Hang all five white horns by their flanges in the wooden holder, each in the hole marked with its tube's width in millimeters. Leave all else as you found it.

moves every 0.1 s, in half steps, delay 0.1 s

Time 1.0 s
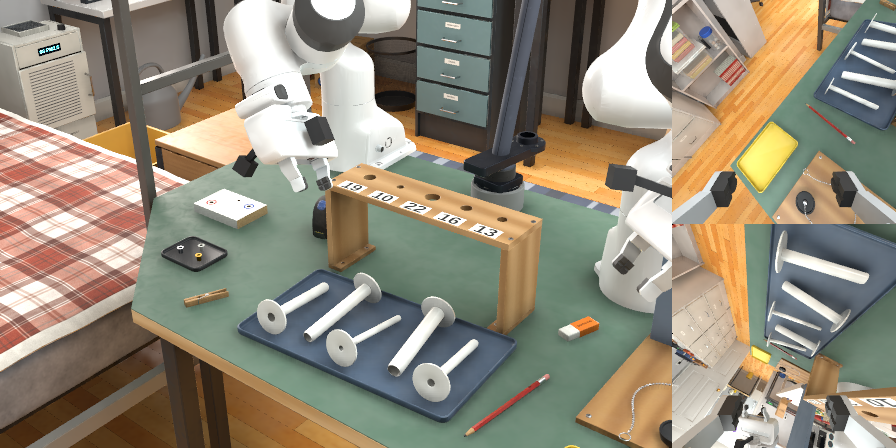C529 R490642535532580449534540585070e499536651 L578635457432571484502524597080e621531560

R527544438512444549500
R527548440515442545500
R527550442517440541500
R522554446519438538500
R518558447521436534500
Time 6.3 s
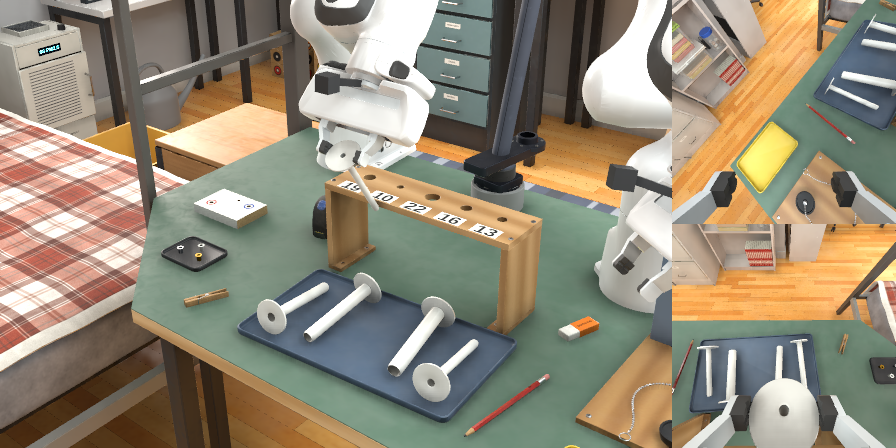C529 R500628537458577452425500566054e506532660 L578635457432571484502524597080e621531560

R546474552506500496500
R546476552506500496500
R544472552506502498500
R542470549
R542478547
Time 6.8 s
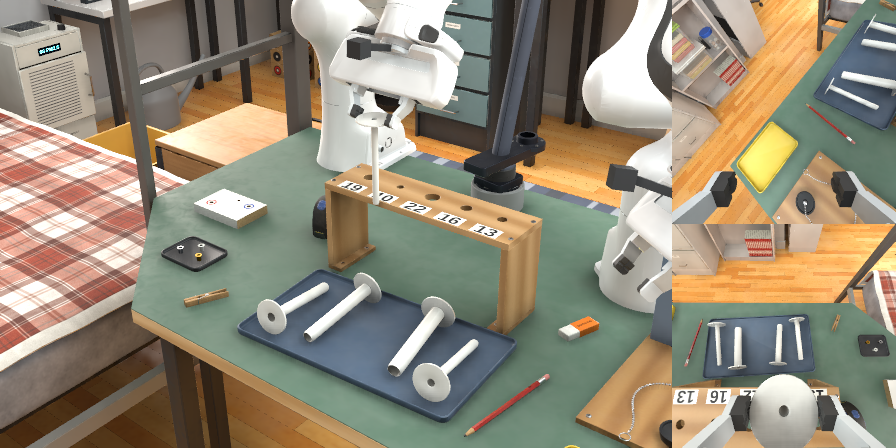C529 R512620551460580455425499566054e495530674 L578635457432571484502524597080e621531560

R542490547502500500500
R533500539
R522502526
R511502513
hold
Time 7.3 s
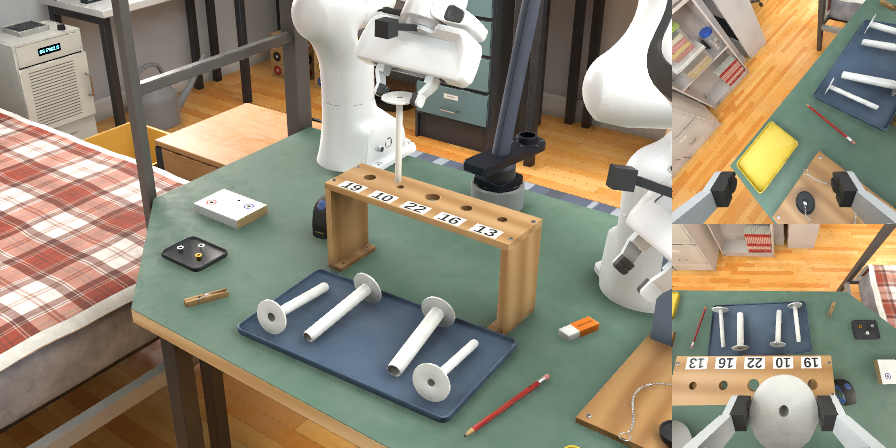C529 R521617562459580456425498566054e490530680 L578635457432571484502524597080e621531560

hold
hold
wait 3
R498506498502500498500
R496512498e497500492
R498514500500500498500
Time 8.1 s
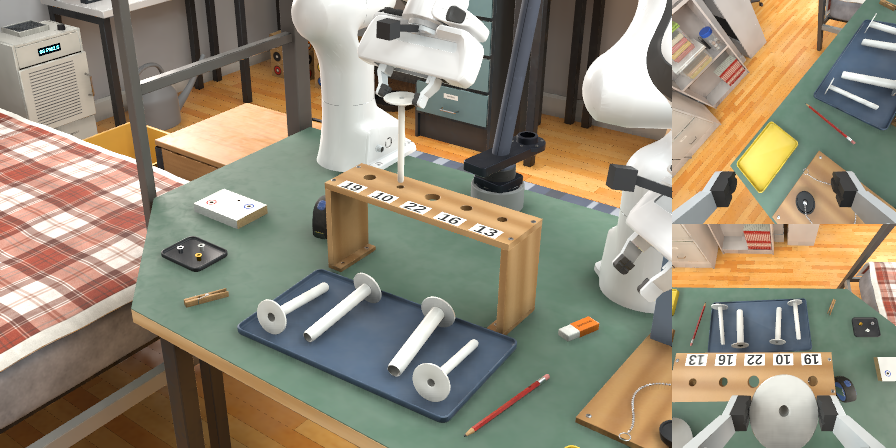C529 R521618562460581457425498566054e490530680 L578635457432571484502524597080e621531560

R500512500500500498500
R500512500
R498510500
R500506500
hold
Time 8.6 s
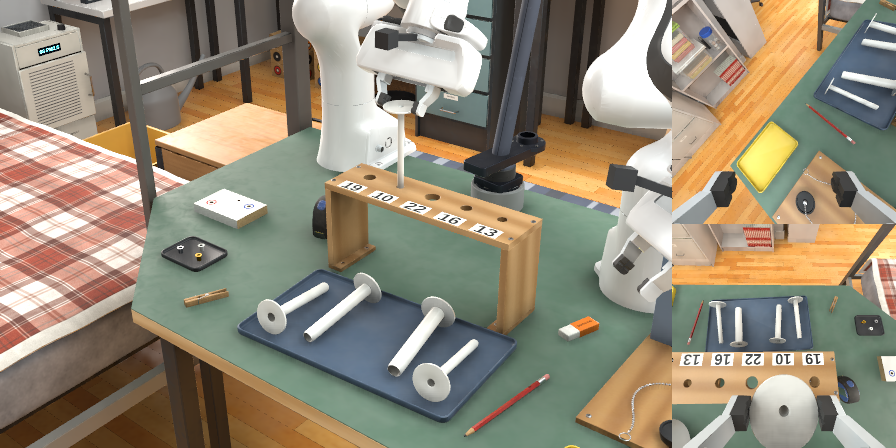C529 R521621562461582457425498566054e490530679 L578635457432571484502524597080e621531560

hold
hold
R500514500
R500532500502500496500
R500558502509500491500
R500576502515500485500
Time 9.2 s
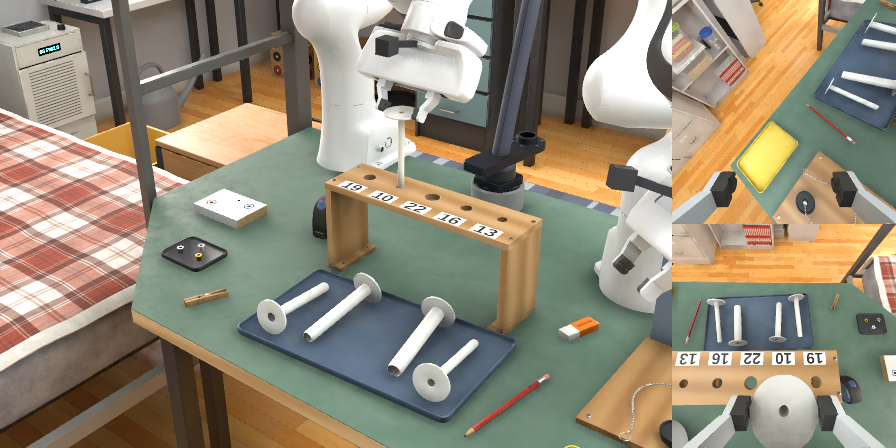C529 R521625562461582458425498566054e492530677 L578635457432571484502524597080e621531560

R500588500517500485500
R498588500515500487500
R500578500
R500564500
R500542502
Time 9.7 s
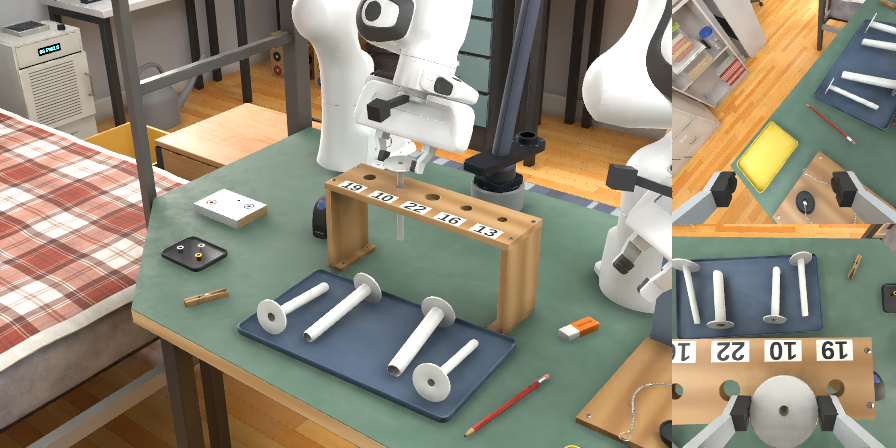C529 R521647562470590469425498566054e505531665 L578635457432571484502524597080e621531560

R500522502500500500516
R500508500
hold
hold
R500500500
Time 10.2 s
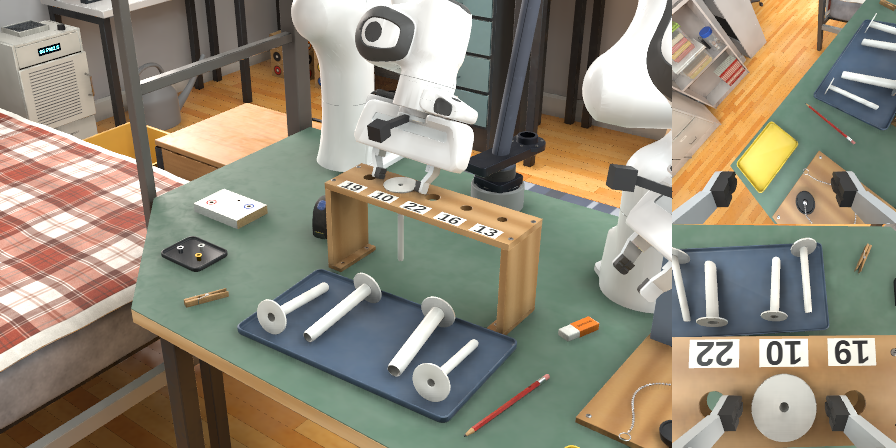C529 R521653562470590469425498566070e509532661 L578635457432571484502524597080e621531560

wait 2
R494490496
R483482487502498498500
R456476467504498494500
R430478448509498493500
R411496435511496491500
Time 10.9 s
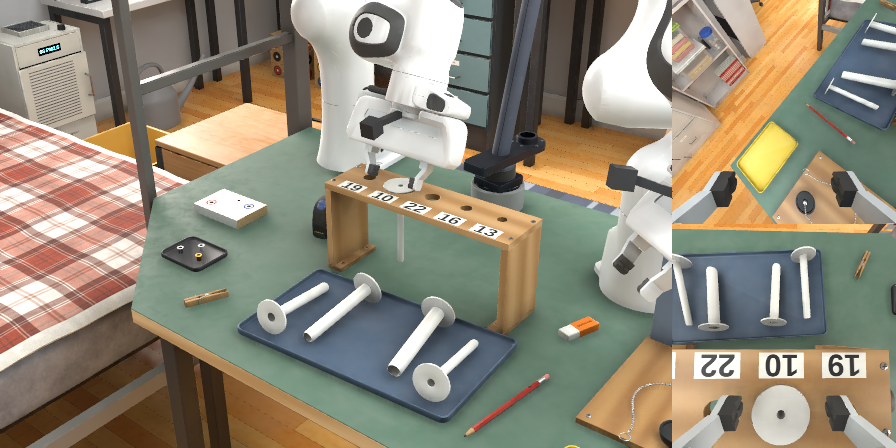C529 R517650559472591470424498565070e508532661 L578635457432571484502524597080e621531560

R403516428513494489500
R400536424513494489500
R402548424511496489500
R405562428511496491500
R411568433511496491500
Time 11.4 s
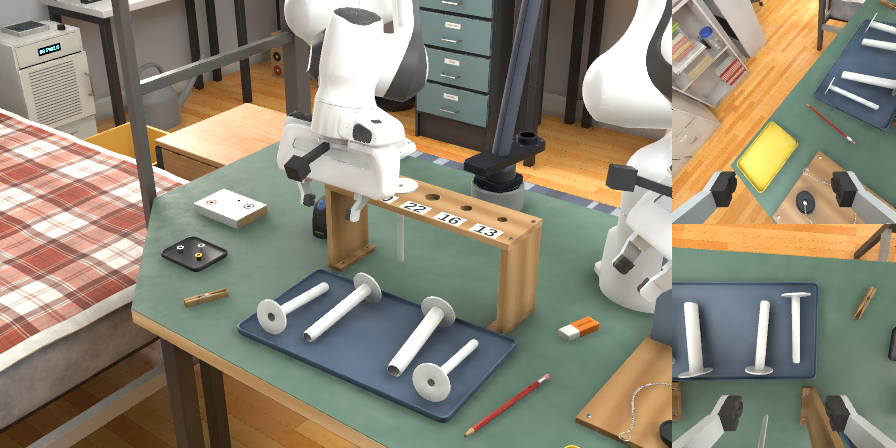C529 R491655540484597481421499561070e512540643 L578635457432571484502524597080e621531560

R428570444509496493500
R447566456504498494500
R472548474
R487528487e500522478
R498512494e507510492
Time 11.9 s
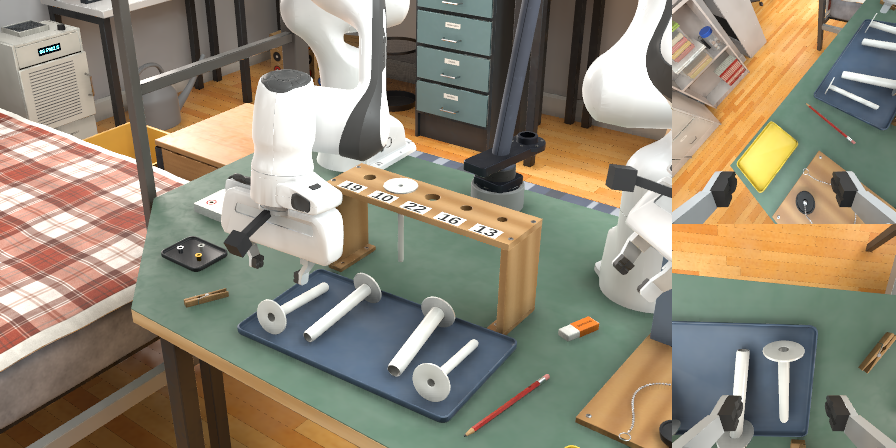C529 R474672527490599488419499558070e506555624 L578635457432571484502524597080e621531560

hold
hold
hold
hold
R498510498
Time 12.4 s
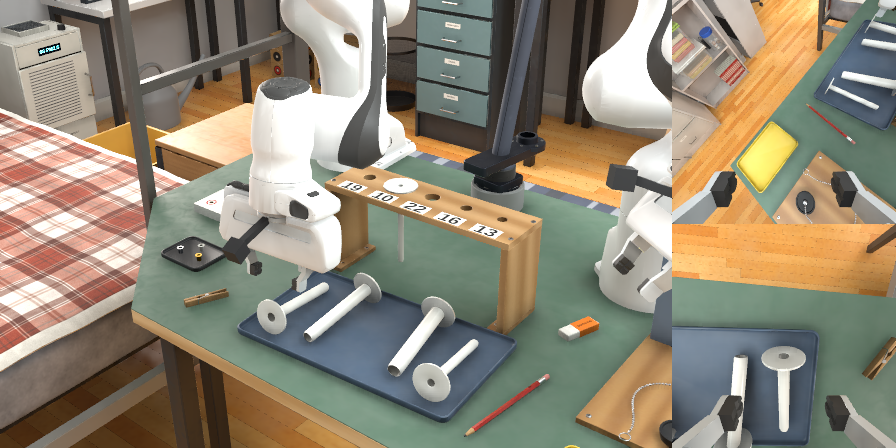C529 R473673526490599487419500559070e507556622 L578635457432571484502524597080e621531560

R496522494
R491540487
R489552483
R489554485
R493542487
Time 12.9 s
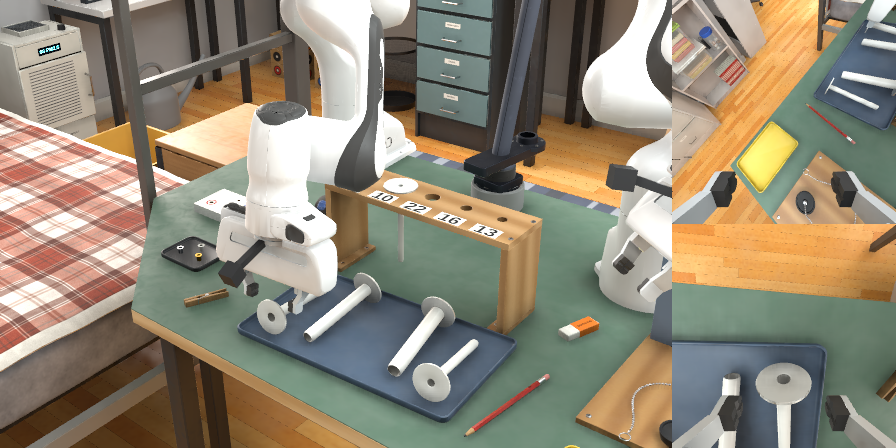C529 R471683523490599488419499559070e506562618 L578635457432571484502524597080e621531560

R493524491
R498514496
hold
hold
R498498500500500500475
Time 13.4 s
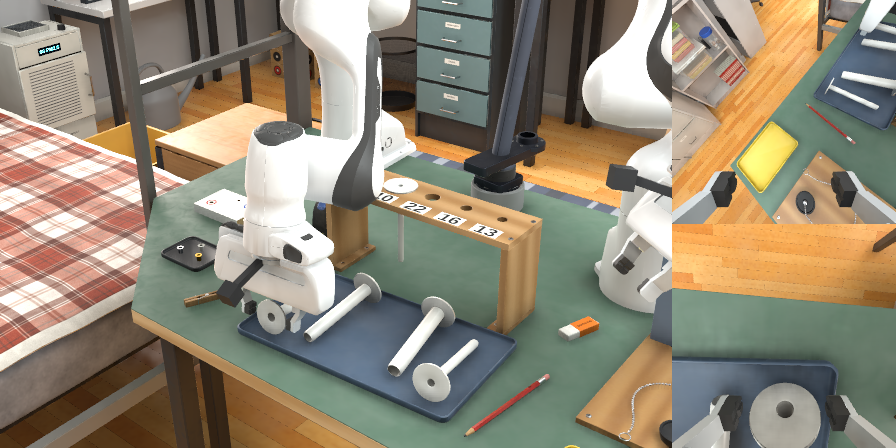C529 R470688521490599487419499558070e505567614 L578635457432571484502524597080e621531560

R500500500
hold
hold
hold
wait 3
R504484504
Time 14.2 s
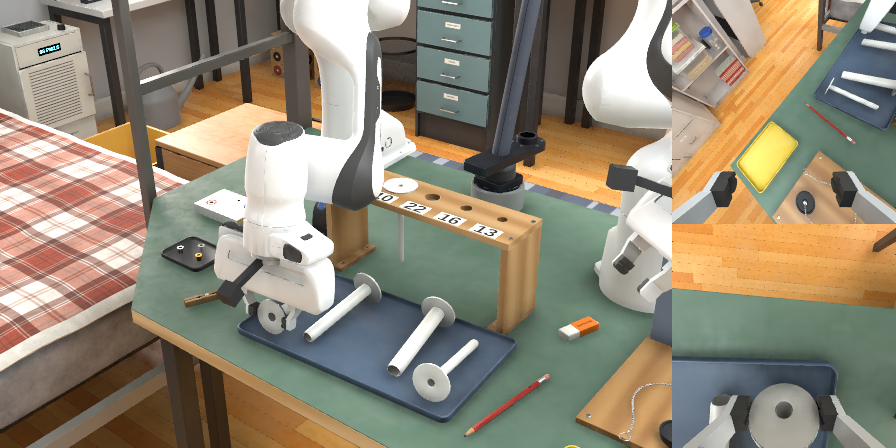C529 R470688521490599487419499558054e505567614 L578635457432571484502524597080e621531560

R510462507
R526428504498500500500
R542406501
R555392484494502506500
R564394473487504511500
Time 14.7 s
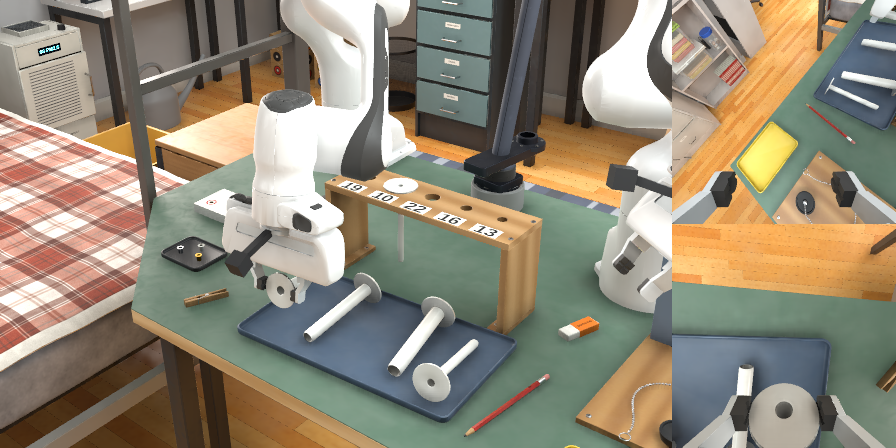C529 R476674522490599486419500559054e508558621 L578635457432571484502524597080e621531560

R575400462481504519500
R580406454474504522500
R586416451470506524500e574496528
R588424451468506524500
R591438461468506526500
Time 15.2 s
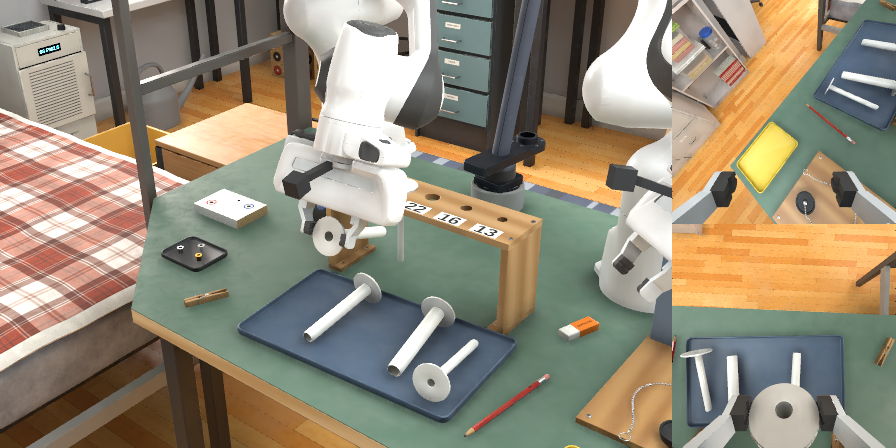C529 R495647512474591468422500563054e522550631 L578635457432571484502524597080e621531560

R584454476470506524500
R565474495479502516500
R536490507489500509500
R519498516
R522496522
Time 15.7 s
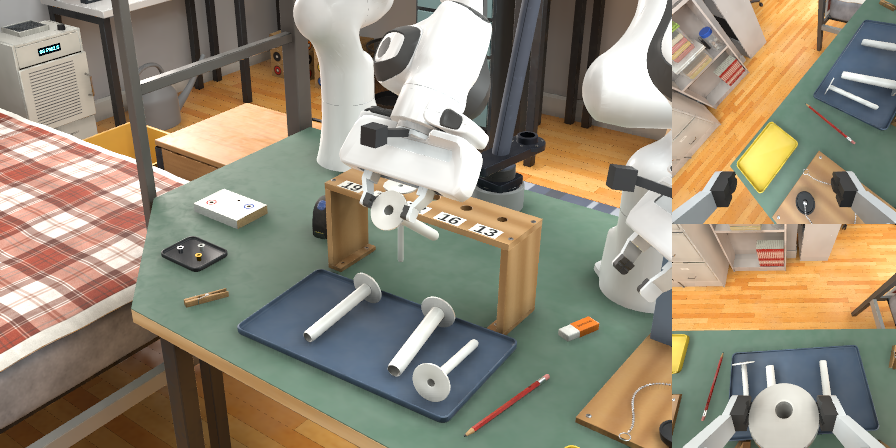C529 R514636507458577451425501566054e539553637 L578635457432571484502524597080e621531560

R526476528502500498500
R529458534504500498500
R535454541504500498500
R539458545506502498500
R542464547506502498500
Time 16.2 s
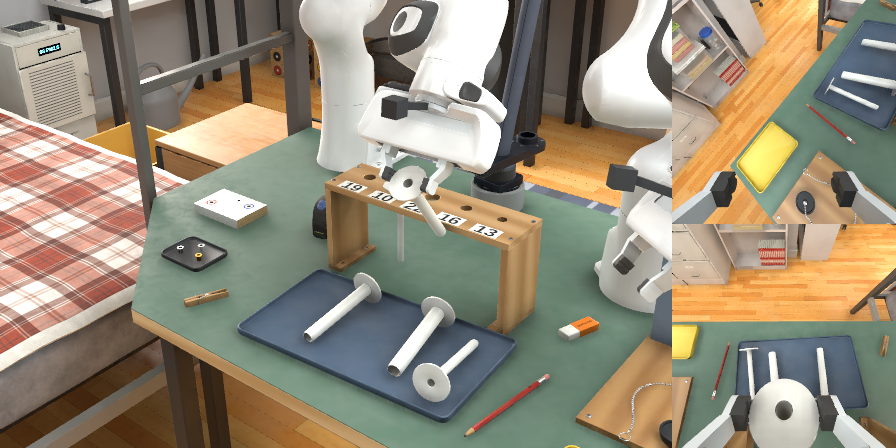C529 R521629515459577452424501565054e539547647 L578635457432571484502523597080e621531560

R544470550506500498500
R544474552506500498500
R542474551e480476545
R542472549e479478542
R544474550504500500500
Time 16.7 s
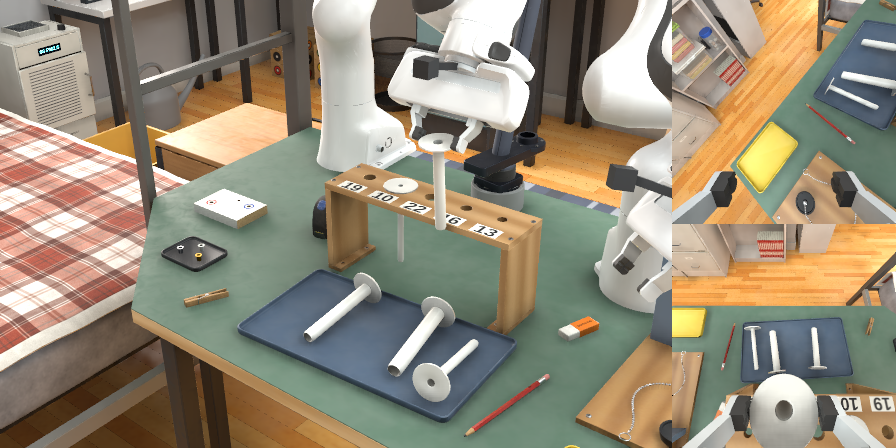C529 R533621529460580455424500566054e534539660 L578635457432571484502523597080e621531560

R542484549
R540494547
R531500537
R518502523
R509500511
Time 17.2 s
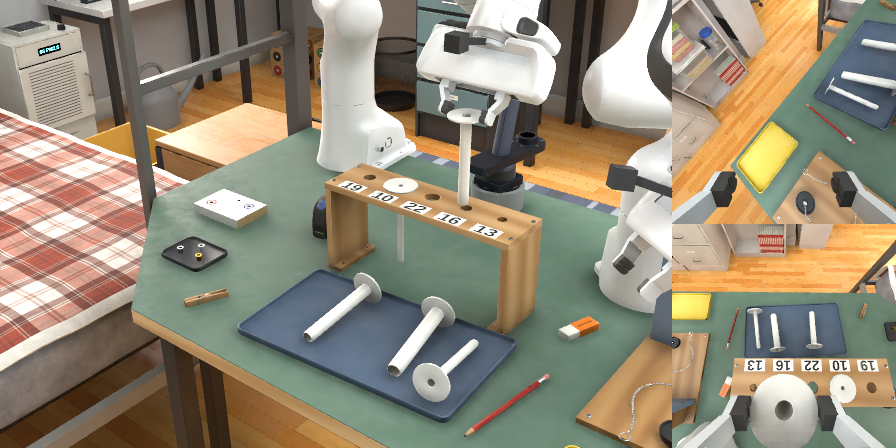C529 R543617541460580456424499565054e527534668 L578635457432571484502524597080e621531560

hold
hold
hold
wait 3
R500506500
R500512498
